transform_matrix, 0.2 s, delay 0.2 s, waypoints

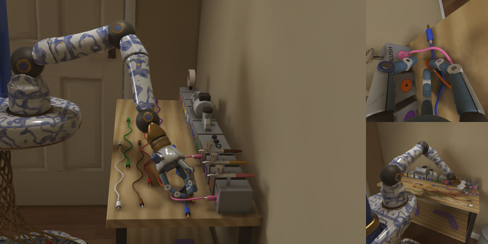R 581 -400 24, 46 -61 -65, -39 52 -76, 24, tips 0 -32 146, 12 6 147, -12 7 146. Base. Camera 405 -1501 660, 13 93 -35, 99 -11 6
matrix: -0.797 -0.389 0.462 0.581 -0.604 0.516 -0.607 -0.400 -0.003 -0.763 -0.647 0.024; gripper: 0.024; thumb: 0.000 -0.032 0.146; index: 0.012 0.006 0.147; middle: -0.012 0.007 0.146
base: 0.000 0.000 0.000

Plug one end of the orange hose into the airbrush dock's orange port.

matrix: -0.714 -0.452 0.535 0.600 -0.701 0.462 -0.544 -0.385 -0.002 -0.763 -0.646 0.024; gripper: 0.023; index: 0.010 0.008 0.147
